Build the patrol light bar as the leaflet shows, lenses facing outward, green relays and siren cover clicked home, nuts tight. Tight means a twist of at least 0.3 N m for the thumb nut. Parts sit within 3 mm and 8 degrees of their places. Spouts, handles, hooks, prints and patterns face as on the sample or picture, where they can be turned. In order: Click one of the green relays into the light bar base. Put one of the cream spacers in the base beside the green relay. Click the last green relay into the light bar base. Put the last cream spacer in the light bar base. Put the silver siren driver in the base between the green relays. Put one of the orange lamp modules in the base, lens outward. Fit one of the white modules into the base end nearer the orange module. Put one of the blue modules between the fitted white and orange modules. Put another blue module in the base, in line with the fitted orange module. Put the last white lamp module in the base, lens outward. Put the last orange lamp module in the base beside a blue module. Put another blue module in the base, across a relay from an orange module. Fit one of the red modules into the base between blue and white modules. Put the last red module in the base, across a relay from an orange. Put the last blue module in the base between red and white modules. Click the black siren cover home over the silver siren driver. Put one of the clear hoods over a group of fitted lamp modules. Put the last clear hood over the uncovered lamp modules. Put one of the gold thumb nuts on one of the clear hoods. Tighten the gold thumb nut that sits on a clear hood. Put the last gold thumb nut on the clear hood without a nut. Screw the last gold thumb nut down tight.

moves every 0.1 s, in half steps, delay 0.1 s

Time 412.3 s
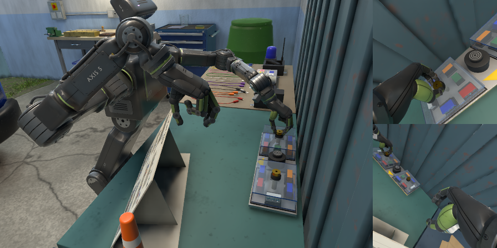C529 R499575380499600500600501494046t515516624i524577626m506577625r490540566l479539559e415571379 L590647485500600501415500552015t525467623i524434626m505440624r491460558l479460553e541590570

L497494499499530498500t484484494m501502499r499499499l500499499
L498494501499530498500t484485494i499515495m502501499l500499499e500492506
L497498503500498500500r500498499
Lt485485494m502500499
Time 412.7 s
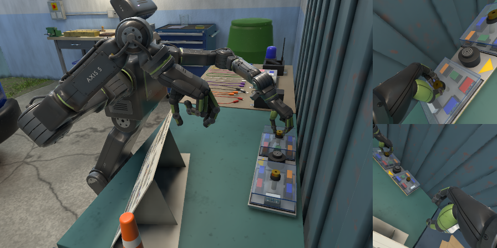C529 R499575380499600500600501494046t515516624i524577626m506577625r490540566l479539559e414571379 L590647485501600500425500566015t524467624i524434626m505440624r490459557l478459551e541589571

Lm501500500
hold
hold
L499496503t489487496i498512497
L499494503t495495499i499505499
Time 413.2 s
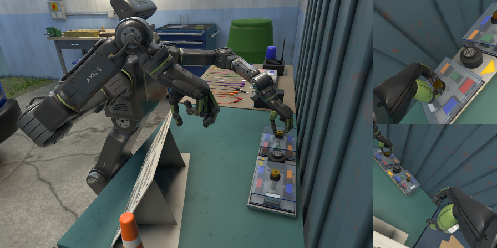C529 R499575380499600500600501494046t515516624i524577626m506577625r490540566l479539559e414571379 L590647485501600501421500561016t523468624i525434626m506439624r490457556l478458551e541589571

L497492503t500501500i500499500m500499500
L497488503t500503500i500498500m500497500
L496478501t499505500i500496500m500495500
L496472501t496511500i499492499m500488500r500501502l500500502
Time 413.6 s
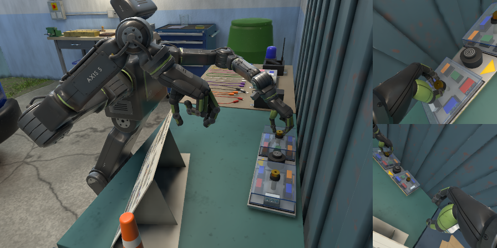C529 R499575380499600500600501494046t515516624i524577626m506577625r490540566l479539559e415571379 L590645485501600501421500562022t524471624i525430626m506436624r490457556l478458551e541588571

L499478503t494510501i499493499m500488501r500502506l500501503
L501486504t494507500i499497499m501492501l501502506
Lt495503500r500501503
L499498504r500500502l500500503
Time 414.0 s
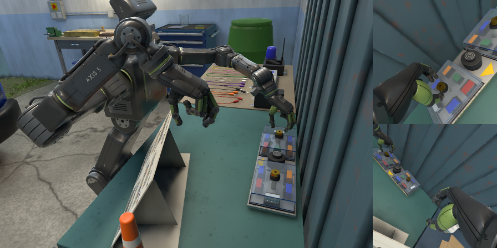C529 R499575380499600500600501494046t515516624i524577626m506577625r490540566l479539559e415571379 L590642485501600501422500562040t517480624i524425625m506425625r490459562l479460556e541586571

Lr500500502l500500502
Ll500500502
Lt499500500r500500502l501501502
Lr500500502l500500501
L490494508t499512500i500488500m500488500r500500502l500500501
